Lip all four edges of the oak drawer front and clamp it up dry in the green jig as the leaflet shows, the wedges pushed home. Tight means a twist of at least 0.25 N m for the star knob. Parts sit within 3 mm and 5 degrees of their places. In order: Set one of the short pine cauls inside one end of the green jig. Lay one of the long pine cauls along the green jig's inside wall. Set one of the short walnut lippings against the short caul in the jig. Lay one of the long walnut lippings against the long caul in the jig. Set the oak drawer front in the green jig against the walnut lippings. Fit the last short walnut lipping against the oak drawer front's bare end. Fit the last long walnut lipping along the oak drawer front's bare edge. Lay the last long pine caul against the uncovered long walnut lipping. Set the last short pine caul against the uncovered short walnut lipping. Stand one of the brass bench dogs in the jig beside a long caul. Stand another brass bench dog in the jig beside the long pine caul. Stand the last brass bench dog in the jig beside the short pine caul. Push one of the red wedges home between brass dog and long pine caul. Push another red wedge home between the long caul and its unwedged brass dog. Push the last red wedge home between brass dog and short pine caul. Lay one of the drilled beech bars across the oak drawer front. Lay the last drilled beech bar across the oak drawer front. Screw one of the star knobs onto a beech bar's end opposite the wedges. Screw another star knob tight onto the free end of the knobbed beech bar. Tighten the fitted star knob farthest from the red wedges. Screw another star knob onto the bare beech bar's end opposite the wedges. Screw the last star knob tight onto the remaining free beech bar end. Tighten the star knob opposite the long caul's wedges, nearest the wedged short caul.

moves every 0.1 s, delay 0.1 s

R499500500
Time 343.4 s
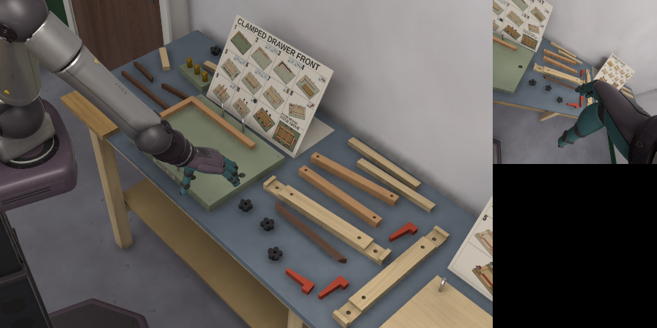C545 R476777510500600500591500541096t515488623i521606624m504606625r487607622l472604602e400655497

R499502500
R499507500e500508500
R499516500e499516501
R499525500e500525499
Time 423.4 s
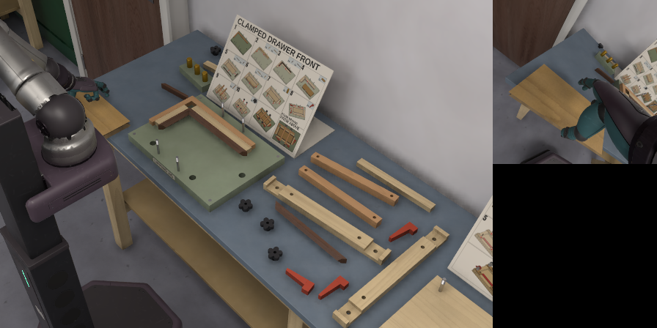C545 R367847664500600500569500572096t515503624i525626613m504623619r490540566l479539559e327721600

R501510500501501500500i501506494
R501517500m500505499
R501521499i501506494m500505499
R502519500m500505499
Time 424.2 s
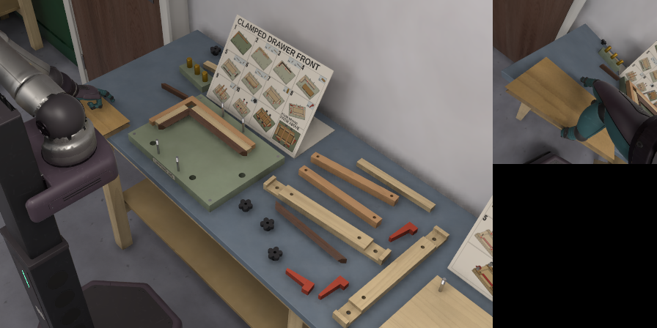C545 R368856665500600500570500572096t515502624i526635606m504635617r490540566l479539559e323731601

Ri501506494
Ri501506494
Ri500505494
Ri500504494m500487506
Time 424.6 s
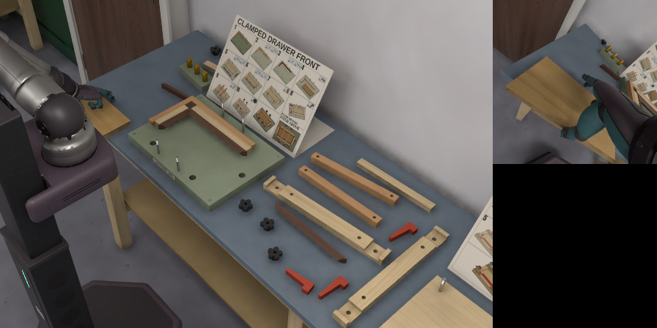C545 R368856666500600500570500572096t515502624i527641600m504635617r490540566l479539559e323732602

Ri500504495m499482509
Ri501504495m499481508
Rm500481506
Rm500481505
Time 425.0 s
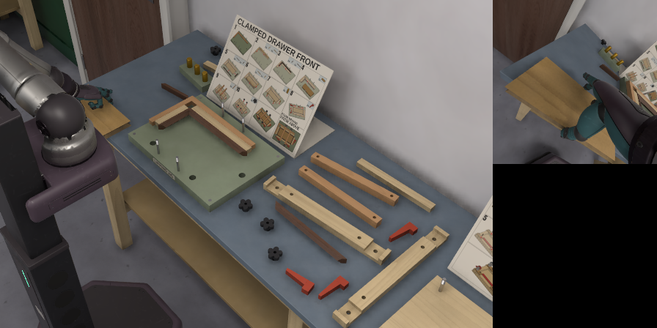C545 R368856666500600500570500572096t515501624i527644596m503621624r490540566l479539559e323732602

Rm500481505
Rm500481504
Rm501481504
hold
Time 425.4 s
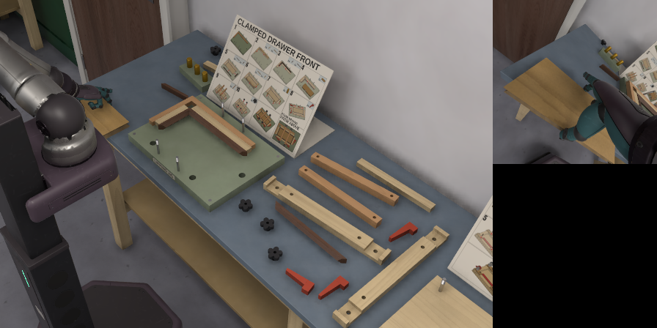C545 R368856666500600500570499572096t516498624i527645596m503616625r490540566l479539559e323732602

Rt498505500
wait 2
R501486499
R503472499
R512457497
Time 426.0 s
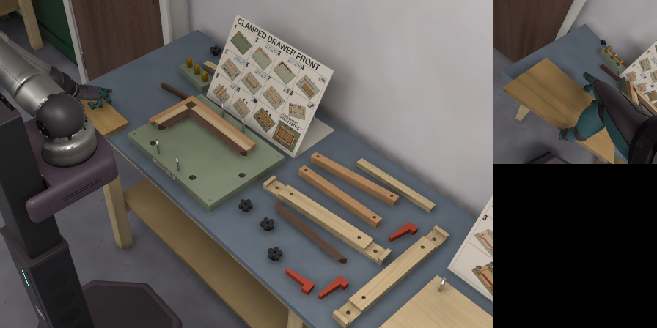C545 R368855666500600500570500572096t517497624i527645596m503615625r490540566l479539559e323731602

R523451493
R539459489
R552471486
R562485484
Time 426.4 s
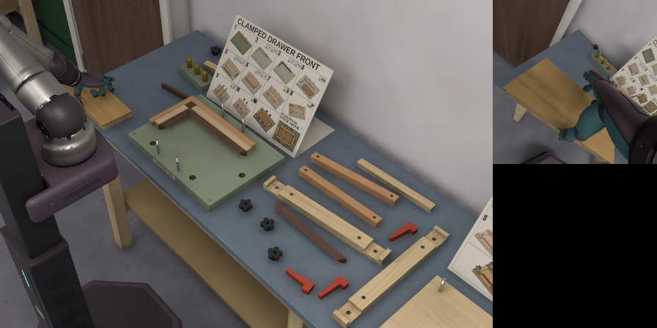C545 R375840664500600501570500572096t517497624i527645596m503615625r490540566l479539559e330717599

R566492483500499500500e499518514
R567496480e495529518
R566497477e497534521
R564496474e503535524
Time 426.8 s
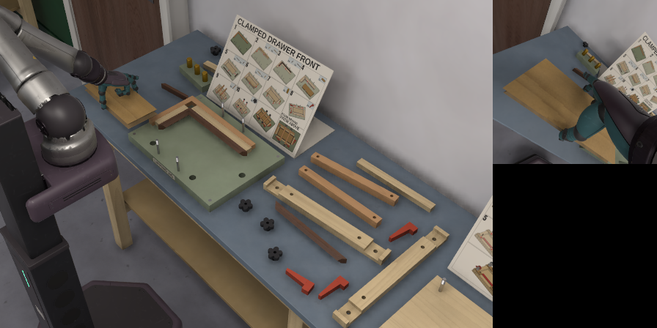C545 R397837659500600500569500572096t517497624i527645596m503615625r490540566l479539559e330720603

R564496471e510534528
R562496467e516533530
R560496463e523532532
R557496459e531530533
